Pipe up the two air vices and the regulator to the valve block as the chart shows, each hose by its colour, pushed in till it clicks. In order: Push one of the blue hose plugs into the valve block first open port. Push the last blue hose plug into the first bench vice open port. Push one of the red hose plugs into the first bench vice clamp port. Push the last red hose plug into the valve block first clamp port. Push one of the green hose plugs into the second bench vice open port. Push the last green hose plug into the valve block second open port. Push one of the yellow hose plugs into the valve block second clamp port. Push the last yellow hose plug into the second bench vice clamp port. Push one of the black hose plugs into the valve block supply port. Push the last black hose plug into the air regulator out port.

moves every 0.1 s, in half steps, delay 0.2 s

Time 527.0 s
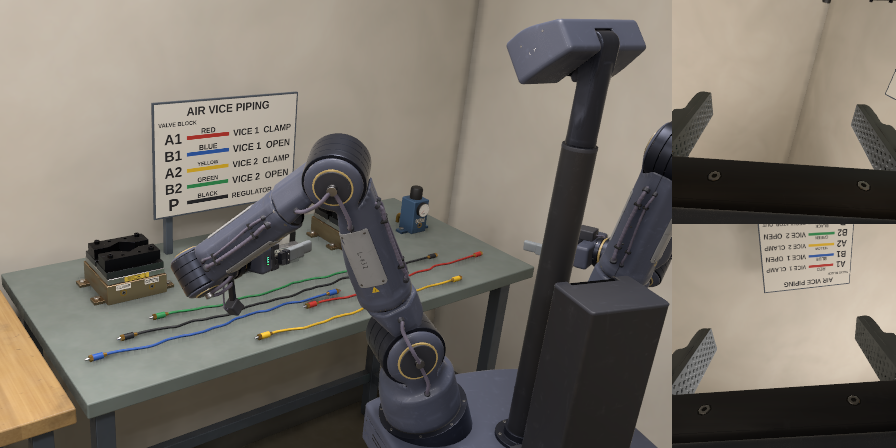C522 R620648617422507563437503422110e648578542 L487642575556507582417512555110e508584509

hold
L502498501 B504500503
B515502512
R501500502 L499500502 B529504524
B541506535
B551507544
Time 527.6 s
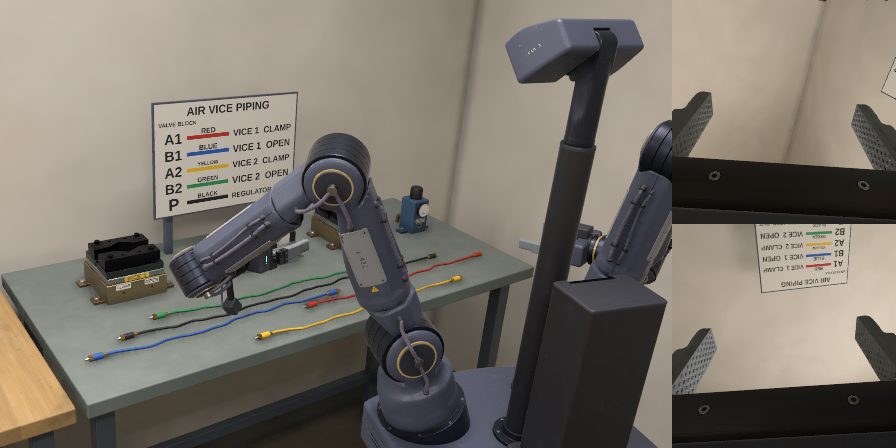C522 R615648623420507560440503420110e645578550 L483641576553507584416512552110e506584511

B556508548
B559509550
B559510550
B553508545
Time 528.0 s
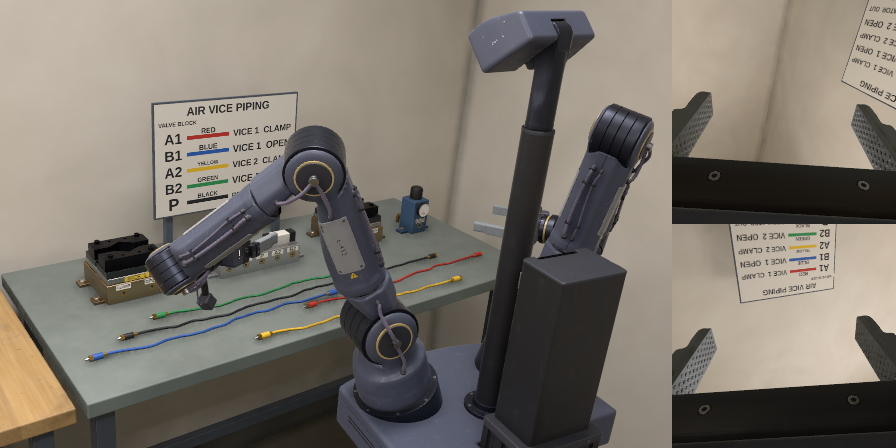C522 R588648646412507548452503412110e629578577 L464642581541507591409512540110e497584520

B545506538
B531504527
B519503516
hold
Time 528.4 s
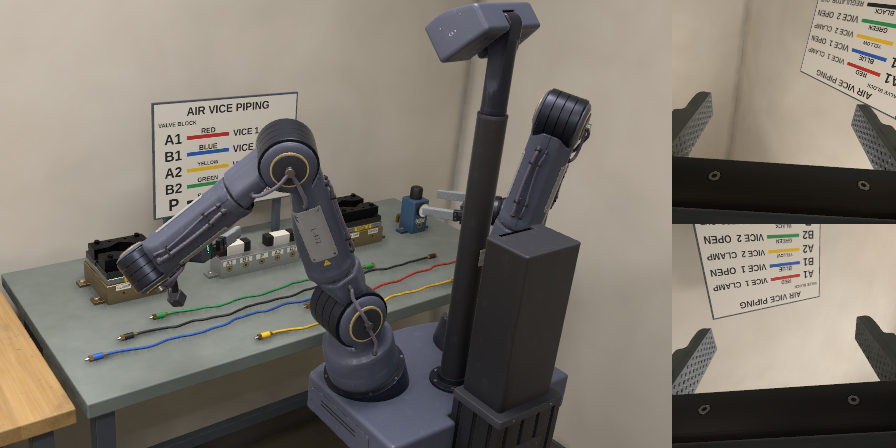C522 R564648662408508537463503407110e613578598 L448642583530507595405512529110e488584526

hold
hold
hold
hold
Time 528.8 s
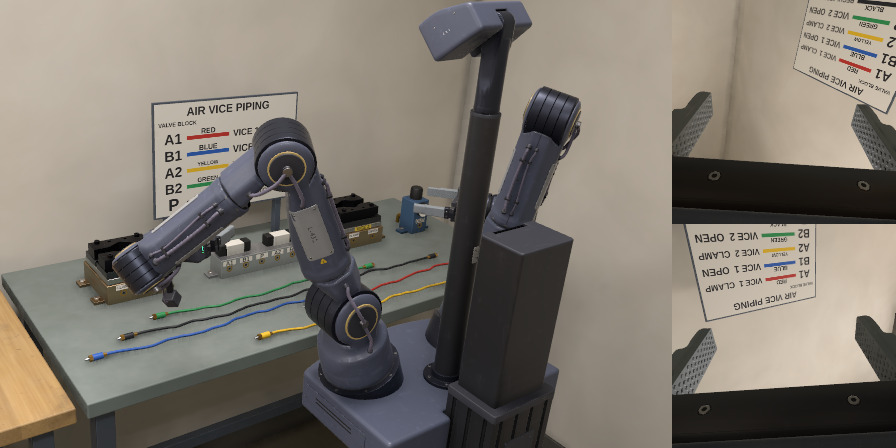C522 R563648662407507537463503407110e611578599 L448642582529507595405512528110e488584526

hold
hold
R488482499501498496460 L492508500498500501460
R472466497500496492460 L479518501493502504460
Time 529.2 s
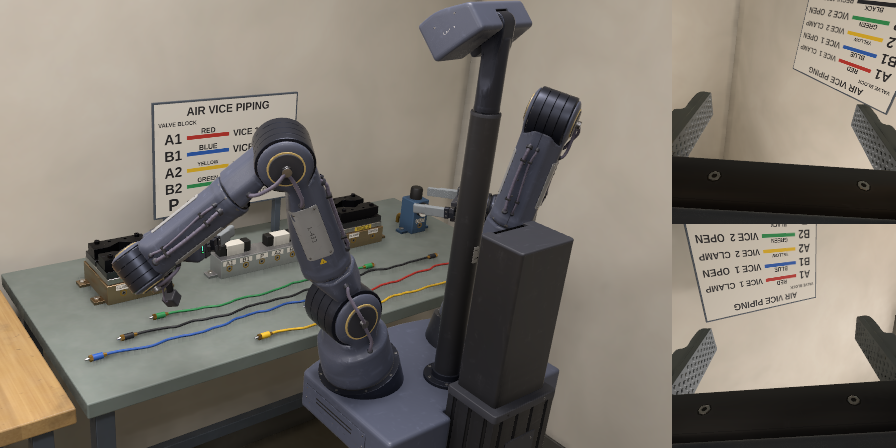C522 R562648663407508537463503407110e611578600 L447642583529507595405512528110e487584526

R458458493503494482460 L471526501484506512460
R450460493504490470460 L469532500476510519500
R448468495505488466460 L471532501474510522500
R448478495505488466460 L473532501474510522460
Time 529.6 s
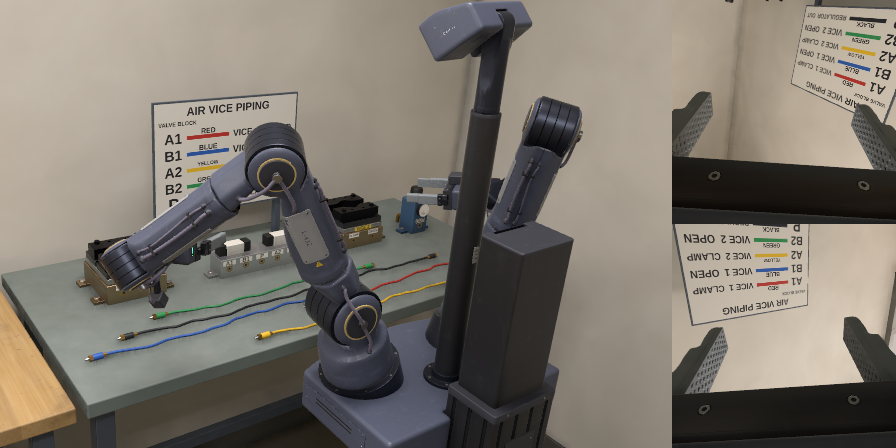C522 R554640662407520532469509405077e607581581 L442647583532520593405507532097e483587524

R446486494503488466469e481510470 L473530501472510521460
R446492494503488466500e477504484 L471530499472508521464
R443496495505488464500 L471530499472508521500
R443502495505488466500 L471528499472510521500
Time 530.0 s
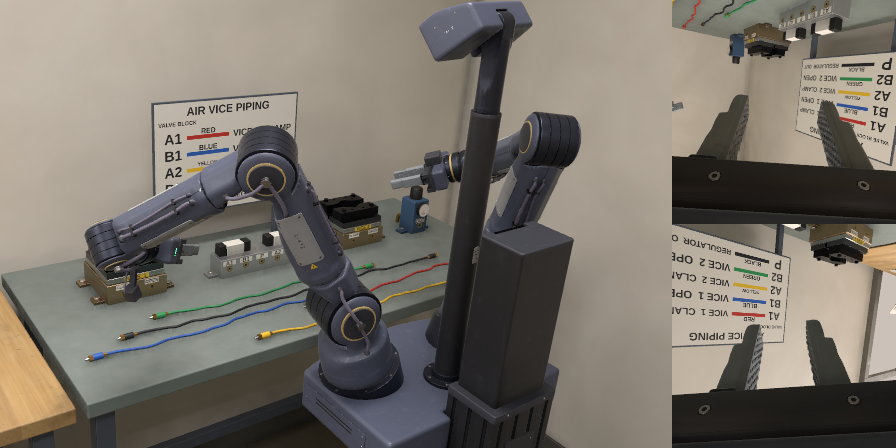C522 R541637660413543525482518403032e603583574 L435654583534543584407499538040e481588524

R446506494505488466500 L471528499472510521500
R446508494503488466500 L472528497472510521500
R445510496503488466500e452494518 L472528497474510522500
R447516496505488466500e442496518 L472528497474510522500
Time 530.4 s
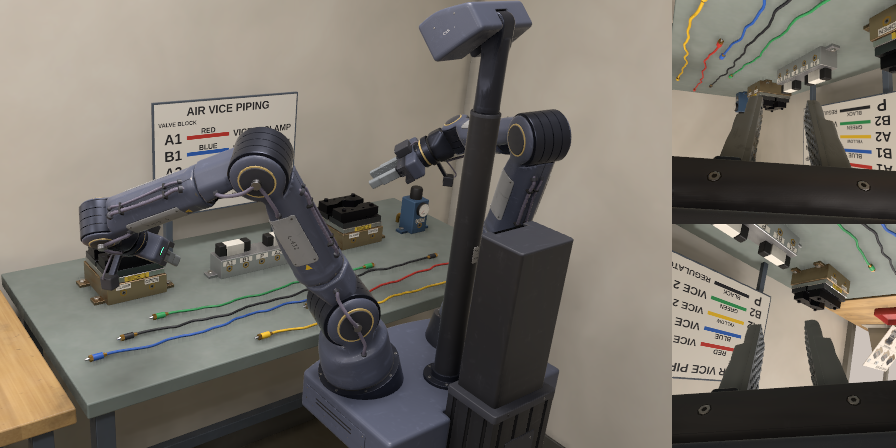C522 R530637659423561520494524403032e600583575 L429660583532562572411494544032e479588525

R452526496505486466500e438498517 L472528497472510521500
R456534495503486466500e437502519 L472528497472510521500
R464542497503488466500e448500526 L472530497474510522500
R470548496505488466500e448504524 L474530495474510522500
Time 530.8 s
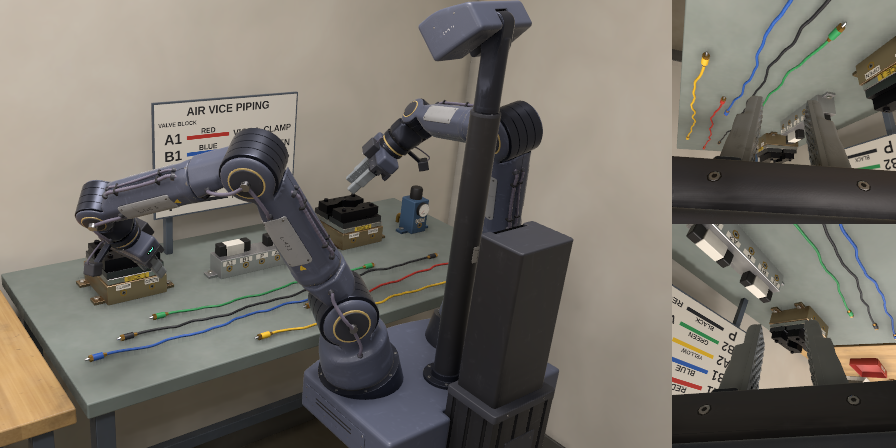C522 R518642658440579515511527404032e587582579 L422667582525580554416491553032e476589526

R480552497504488468500 L476528496474510522500
R486560496505488466500 L475528493472510521500
R492562498505488466500 L475530493472510521500
R498562499503488466500 L475530493472510521500
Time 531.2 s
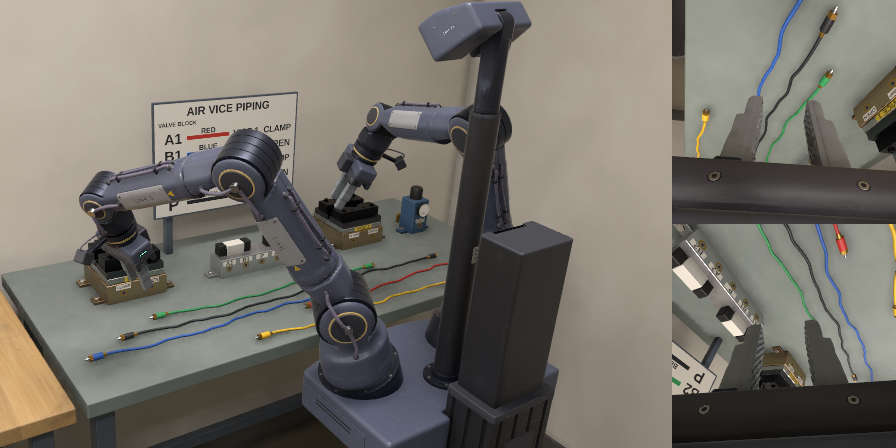C522 R511655658465592514528524407032e571584584 L415674581514594533423489563032e473591529

R502562501503488466500 L477530494474510522500
R502562501505488466500 L477530494474510522500
R502562499505486466500 L479530494472510521500
R502558499505486466500 L481528495472510521500
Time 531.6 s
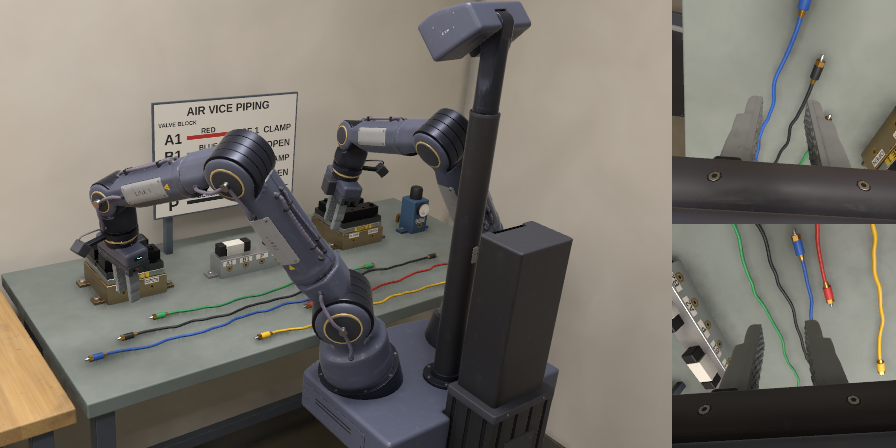C522 R510669658489598515542518411032e555592584 L409682579500599512430491571032e470592533

R502560501505488466500 L481530495474510522500
R500560500503488466500 L481530493474510522500
R500560500502490468500 L481530495474510522500e477514523
R499560502503490472500 L482530497476508519500
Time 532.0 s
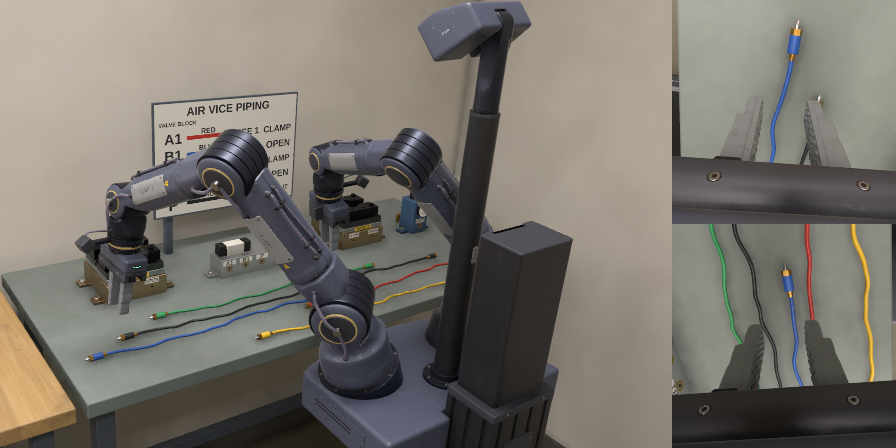C522 R510683658514597518554508416032e541602584 L404689578484598492436496577032e466594538

R498558499503492480500e464536509 L485528496484506514500
R498550499503496488500e481516518 L488526499490504508500
R500528500501498496500 L496514499
L502502501499500502500
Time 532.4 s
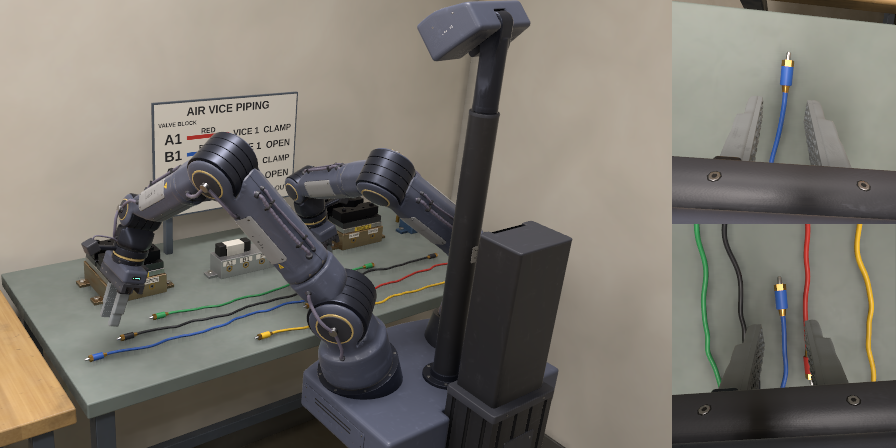C522 R509695658528594521559500419032e533610586 L400696578473594480440500580032e461597542

hold
hold
hold
hold
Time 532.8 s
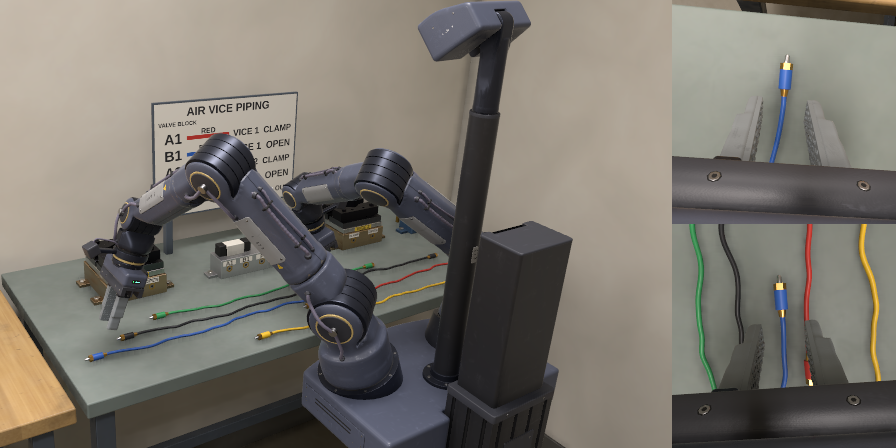C522 R509696658528593521560500420032e533611586 L400696578473594480440500580032e461597543

hold
R504496499 L504496499
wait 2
L502498499
hold
R505508503500500500490 L501506498
R509524506 L497522497
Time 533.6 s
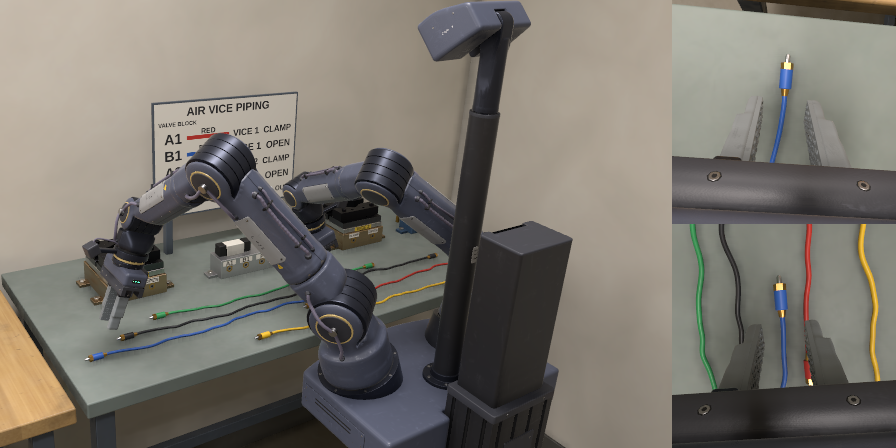C522 R509696658528594521560500420032e533610586 L400696578473594480440500580032e462597542

R513542512 L489542493
R519556515 L484558490
R521560516 L484560490
R519554513 L488552489
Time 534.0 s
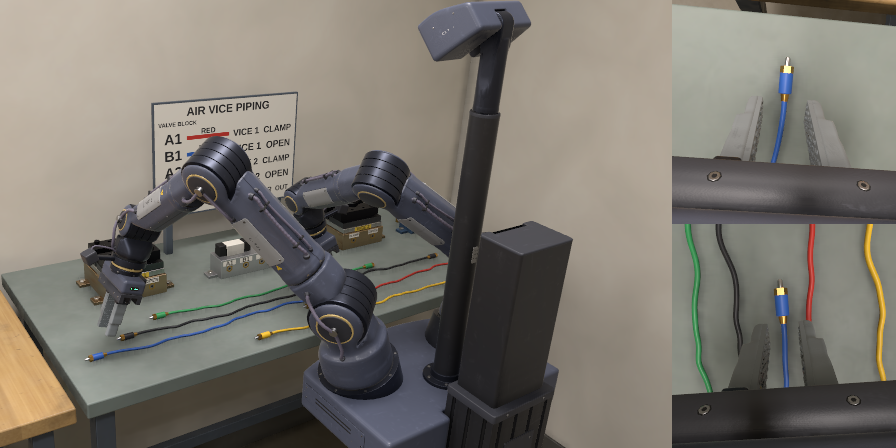C522 R511703660529593521560500420022e530614588 L398703577473594480440500580032e457601544

R516542510 L492540490
R513528507 L494526492
R508516502 L497514495
hold
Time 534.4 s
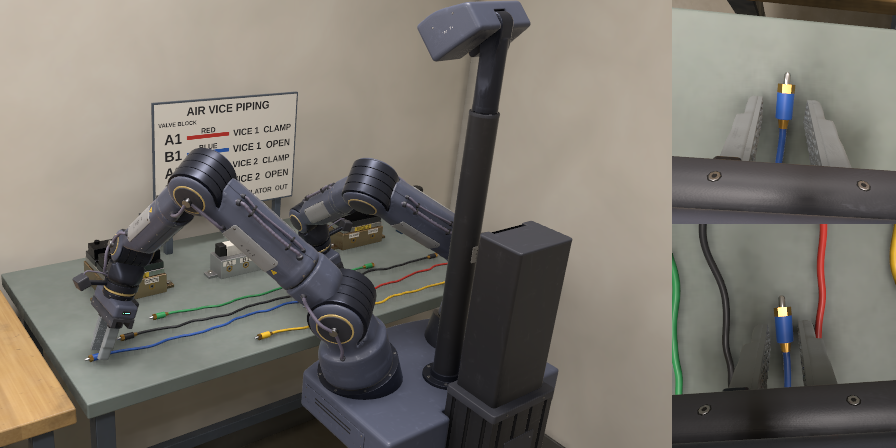C522 R514714663529593521560500420022e527618591 L395714574473594480440500580032e452606546

L501504498
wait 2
R504504501500500500478 L501502498500500500468
R502500501 L502498499
R500480500 L504478501
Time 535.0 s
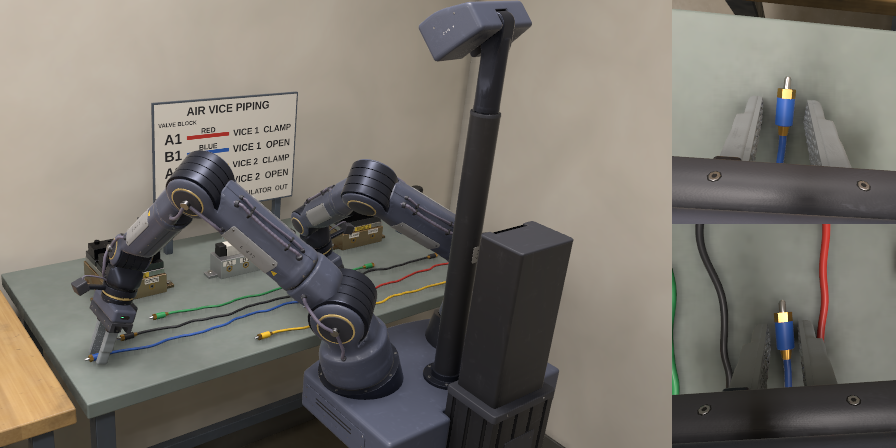C522 R514714663528594521560500420022e527618591 L395714574473594480440500580032e452606546

R498452501500498500500e517472498 L505450505499502502500
R493420502500490500500 L509418513499510502500e530468481
R487402503500480500500 L509400519500520500500
R483406502500470500500 L510404523500528500500
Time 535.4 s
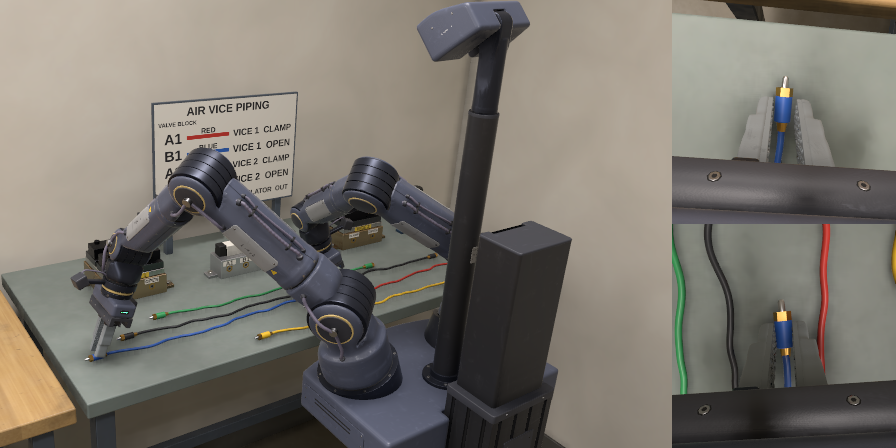C522 R513710663528594521560500420012e528615591 L395710575473594480441500581009e455604545

R478416505500464500500 L513414530500536500500
R476426506500462500500 L517426538498540499500
R472438505500462500500 L518438540500538500500
R468448504500462500500 L520448542500538500500
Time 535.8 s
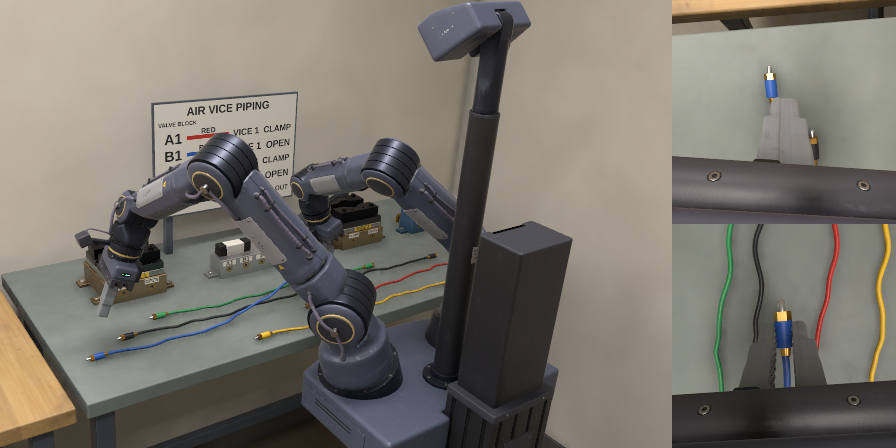C522 R509688664522594528578500437012e539603588 L397688581468594487462500593000e465594540

R464456503500462500500 L521454545500538500500
R462464504500462500500 L526462552500538500500
R459474506500462500500e509486521 L529472555500538500500
R453482504500462500500e506488524 L532482560500538500500
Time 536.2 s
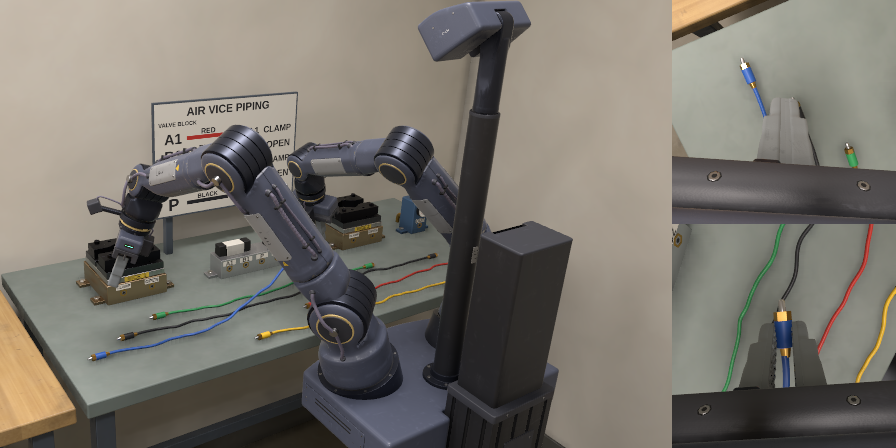C522 R501677665513594533593500462012e543599590 L401677591466594497490500600000e469591539

R451490504500462500500e498496522 L533490564500538500500
R451500504499462502500 L530500566500538500500
R451508506499462502500 L530506566500540500500
R453516506499462502500 L529514563500538500500e474518512
